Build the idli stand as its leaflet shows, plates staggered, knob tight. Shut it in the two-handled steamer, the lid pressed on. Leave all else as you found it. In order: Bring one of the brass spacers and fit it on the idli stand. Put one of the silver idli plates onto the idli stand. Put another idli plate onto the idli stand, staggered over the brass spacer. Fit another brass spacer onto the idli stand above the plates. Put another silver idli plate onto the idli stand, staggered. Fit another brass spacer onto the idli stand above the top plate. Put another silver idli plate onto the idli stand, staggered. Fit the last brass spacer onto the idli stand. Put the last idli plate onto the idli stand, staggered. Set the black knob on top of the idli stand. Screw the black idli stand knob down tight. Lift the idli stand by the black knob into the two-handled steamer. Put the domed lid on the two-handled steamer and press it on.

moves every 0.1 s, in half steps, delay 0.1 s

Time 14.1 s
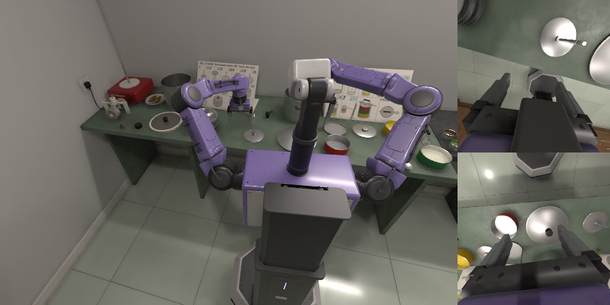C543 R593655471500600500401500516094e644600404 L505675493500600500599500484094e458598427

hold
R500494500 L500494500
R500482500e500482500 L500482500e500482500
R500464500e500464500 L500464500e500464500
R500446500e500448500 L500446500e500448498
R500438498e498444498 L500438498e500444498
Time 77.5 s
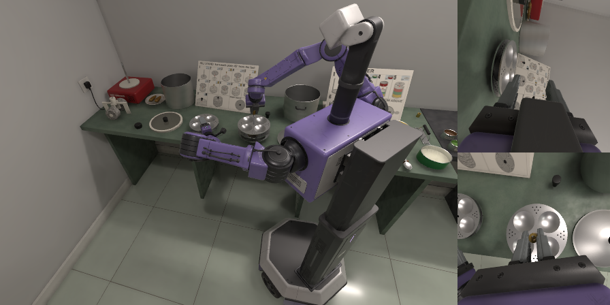C543 R525673513500591542600500500017e594579475 L450687515466501594499400501056e462629401

hold
R500526500 L502526504
R500554500 L499550506
R500578500 L499564508
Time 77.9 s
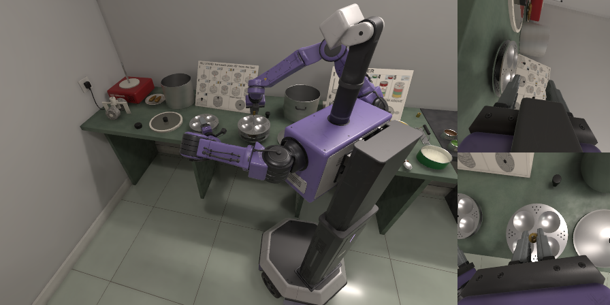C543 R525675513500591542600500500017e594579475 L451689515466501594499400501056e462630402

R500580502 L497558508e511540523
R500564500e478530520 L499544508e510532517
R500544500e489524521 L497530510e511524513
R500524500 L496518514
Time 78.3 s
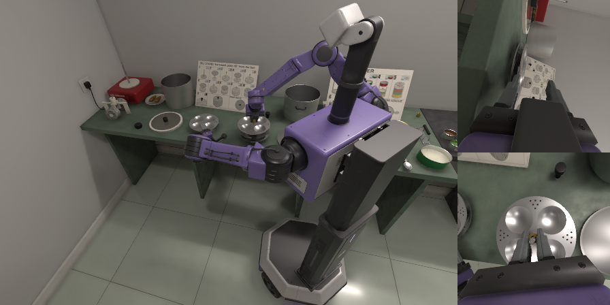C543 R525688513500591542600500500017e589584477 L450698516466501594499400501056e464636406

R500510500500500500513 L494508517
L494502519
L491500521
L491500523
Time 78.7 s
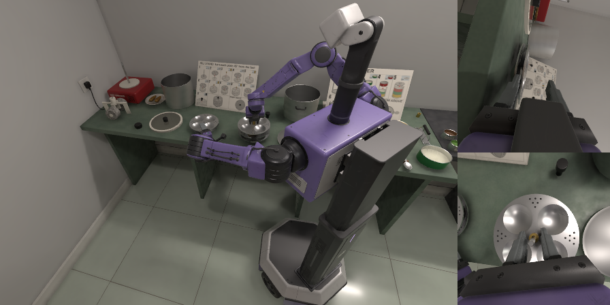C543 R525690513500591542600500500030e589586479 L449700519466501594499400501056e465639409

R500496498 L493500523
R501482488 L494498517
R501462476
R501444458500502502500
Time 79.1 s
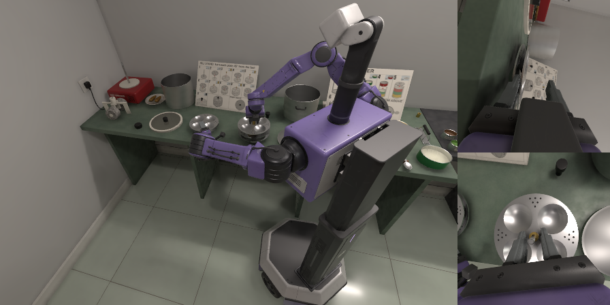C543 R525688512500591542600500500030e589586478 L448700523466501594499400501056e467640412

R502430446497504506500 L500498498498500500460
R512412447495512511500 L500498498498500500460
R527394461492520519500 L500498500500500500460
R554392486491526523500e602432490 L502500500500500500484
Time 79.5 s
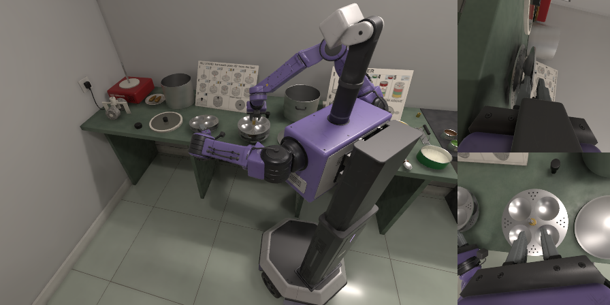C543 R526676504498591541600504496030e594579475 L448700523466502594499400502006e467639412

R579404509491528525500e619438496
R603426530493528521500e629450499 L502498500
R616444540494526519500e634466508 L502496500
R624460545494524515500e642486525 L500488500
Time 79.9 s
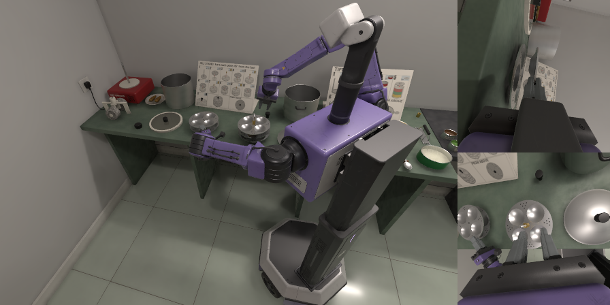C543 R539660506491592538596518480030e613568474 L448700523466502594499400502003e467639412

R628470545495522511500e652508542 L500478500
R628480543495520509500e655532553 L500470500
R624486541497518508500e655550551 L500468500
R619490536499514506500e646562539 L500476500502500500500
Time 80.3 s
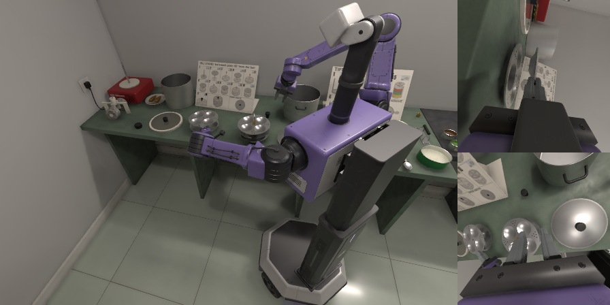C543 R560654513488592536591525468030e639568479 L448697523466503594499400502003e466637411

R611492531500514504500e635570530
R606494527500512502500e627578519
R604496524498512502500e621592516
R604500522498512500500e618620520
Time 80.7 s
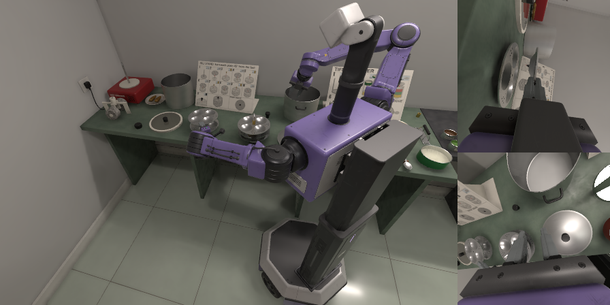C543 R579653519487592537588528461030e663579485 L448694523466502594499400502003e466636410

R604500520498512500500e614654526
R604500520500510500500e600680522
R604500520500510500500e581690510
R603502518500510500500
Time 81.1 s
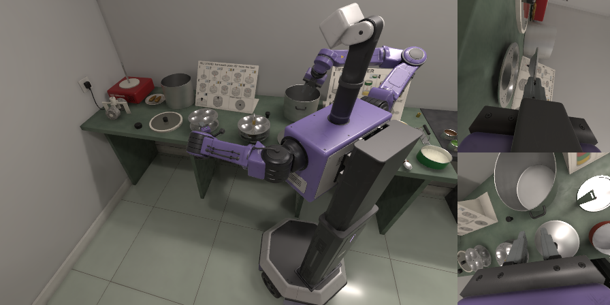C543 R596652522488592537585529456030e683603489 L448694523466502594499400502003e466636410

R601504514500512498500
R599504512498512498500e530646469
R599504512498510498500e523614456
R609506513498510498500e528586437
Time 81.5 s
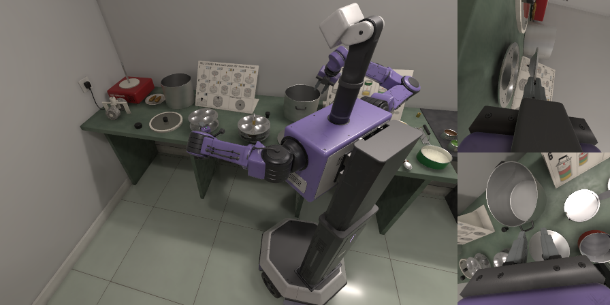C543 R613652525489592537582529451030e692635487 L448694523466502594499400502003e466636410

R617506512500512496500e529572427
R630506511500512496500
R638506512500512496500
R642508511498512496500
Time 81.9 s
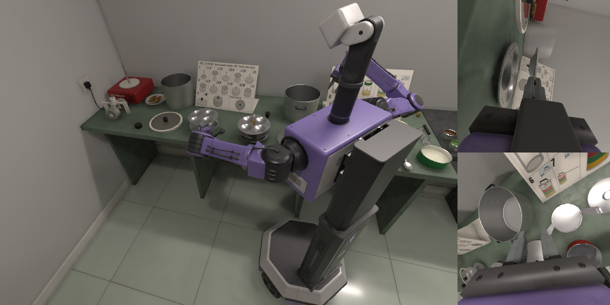C543 R632653527492592538580529447030e697649476 L448694523466502594499400502003e466636410

R644510511498512496500
R644512509499512494500
R644512509499512494500
R642514507501512494500
